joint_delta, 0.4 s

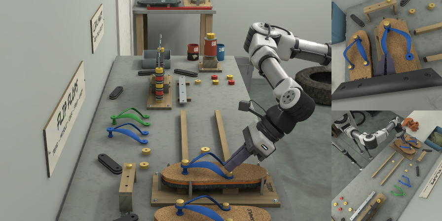R joints 10 104 -97 108 -120 89 106, 739 316 93, 68 -6 -74, -9 -100 0, 3. Torso joints 576. Camera 975 1447 711, -6 -92 -38, -100 7 0

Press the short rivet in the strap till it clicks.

R499495494500494498504497
